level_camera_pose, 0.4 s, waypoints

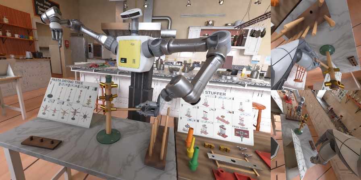R -514 -33 911, -2 100 2, 49 3 -87, 27, tips 14 21 134, 17 81 136, 7 47 80, -11 43 71. L 32 267 590, -93 21 29, -27 -94 -19, 0, tips 17 -38 134, 18 -61 135, 7 -48 68, -11 -46 60. Base. Camera 471, 2 27 96, 100 -6 0
R371492478498600502549503413027t500500500i500500500m500500500r500500500 L508567398407521529473406481000t500500500i500500500m500500500r500500500 B500500500

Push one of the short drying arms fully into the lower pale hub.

R372492478498600502549503413027t499499500m500500499 L507567398406520529473406480000t502483494i502516494r500501501
